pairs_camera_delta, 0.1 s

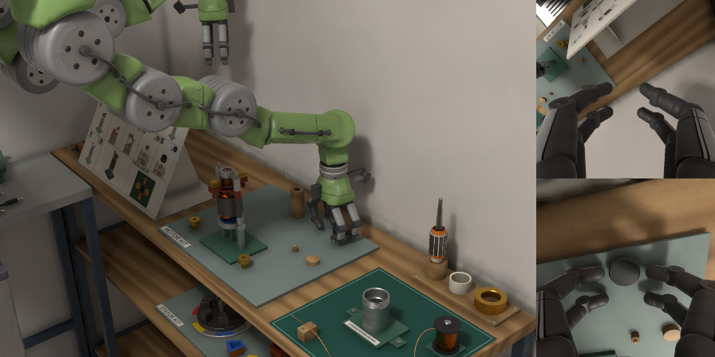R 147 122 1740, 5 89 46, 46 39 -80, 44, tips 18 -30 131, 18 30 131, -18 30 130, -18 -29 131. L -120 -291 1857, 5 89 46, -1 -46 89, 33, tips 18 25 146, 18 -24 146, -18 -25 147, -18 24 147. Base. Camera 927, -5 -89 -46

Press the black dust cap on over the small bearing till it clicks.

R: position x=+1 y=+4 z=+2 rotation rx=+0.1 ry=+0.0 rz=-0.1 grip=+1 thumb thumb_x=+0 thumb_y=+0 thumb_z=+0 index index_x=+0 index_y=+0 index_z=+0 middle middle_x=+0 middle_y=+0 middle_z=+0 ring ring_x=+0 ring_y=+0 ring_z=+0 | L: position x=+0 y=+0 z=+0 rotation rx=-0.1 ry=+0.0 rz=+0.0 grip=+1 thumb thumb_x=+0 thumb_y=+1 thumb_z=+0 index index_x=+0 index_y=-1 index_z=+0 middle middle_x=+0 middle_y=+1 middle_z=+0 ring ring_x=+0 ring_y=-1 ring_z=+0 | base forward=+0 left=+0 turn_left=+0.0
